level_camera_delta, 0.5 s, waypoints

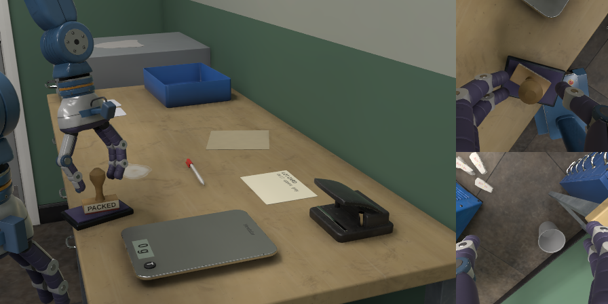R -241 369 517, 0 100 0, 45 0 90, 126, tips 0 -75 146, 12 74 147, -12 74 147. L -241 382 976, 15 98 -14, -66 0 -75, 57, tips 0 38 146, 12 -36 146, -12 -36 147. Camera 460, -1 33 94, 100 3 0

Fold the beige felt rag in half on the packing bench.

R500500500500500500500 L506458501503500503501t500501500i500499500m500500500
